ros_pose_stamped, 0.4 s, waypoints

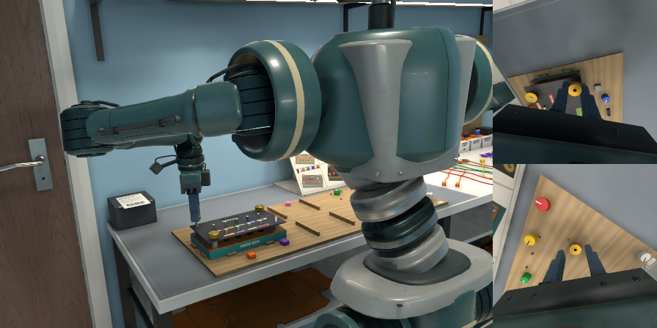R 452 -464 51, 0 0 -100, -73 -69 0, 38. L 435 205 87, 0 0 -100, 90 -43 0, 23. Base. Camera -488 539 448, 86 -45 -24, -48 -88 -6
right_pose: {position: {x: 0.4520, y: -0.4636, z: 0.0515}, orientation: {x: 0.919, y: -0.395, z: 0.003, w: 0.001}}
right_gripper: {position: 0.0378}
left_pose: {position: {x: 0.4354, y: 0.2052, z: 0.0869}, orientation: {x: -0.846, y: -0.533, z: 0.001, w: 0.000}}
left_gripper: {position: 0.0232}
base: {forward: 0.0000, left: 0.0000, turn_left: 0.000}

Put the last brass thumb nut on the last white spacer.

right_pose: {position: {x: 0.4520, y: -0.4636, z: 0.0514}, orientation: {x: 0.919, y: -0.395, z: 0.003, w: 0.001}}
left_pose: {position: {x: 0.4357, y: 0.2053, z: 0.0745}, orientation: {x: -0.846, y: -0.533, z: 0.001, w: 0.000}}
left_gripper: {position: 0.0002}
base: {forward: -0.0001, left: 0.0000, turn_left: 0.000}
